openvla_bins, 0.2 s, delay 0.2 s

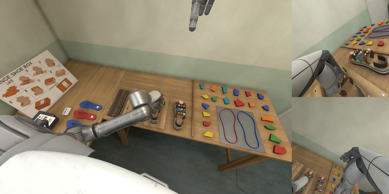R 138 -228 355, 0 62 78, 41 -72 56, 104, tips 9 -10 133, 25 112 135, 7 113 135, -11 113 131. L 78 51 780, 18 55 82, -61 72 -34, 0, tips 23 -48 87, 19 -51 134, 7 -47 80, -11 -44 71. Base. Head 24 52. Camera 762, 0 -62 -79

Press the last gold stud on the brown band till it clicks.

128 128 128 128 128 128 255 128 128 128 128 128 128 128 128 128 128 128 128 127 133 132 128 128 128 0 128 128 128 128 128 128 128 128 128 128 128 128 128 128 128 128 128
